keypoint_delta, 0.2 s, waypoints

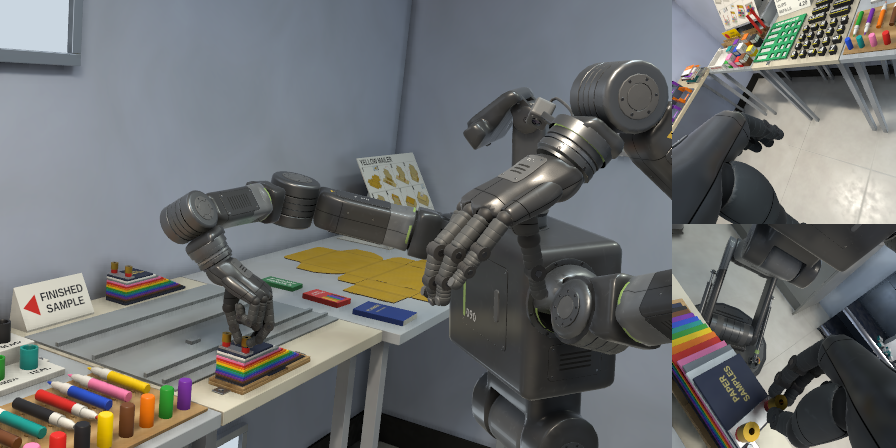R -106 463 1331, 0 100 1, 100 0 -9, 7, tips 15 35 124, 24 57 125, 6 57 125, -10 40 63, -21 40 57. L 168 202 792, 0 100 0, 95 0 31, 96, tips 15 12 123, 21 -106 124, 4 -106 125, -13 -107 122, -28 -104 102. Base. Camera 556, 2 19 98, 100 -10 0

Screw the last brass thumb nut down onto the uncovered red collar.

R501499500510500508491500491t502512496i499494498m500495498r500500498l501501498 L500500500501501499501501499 B500500500
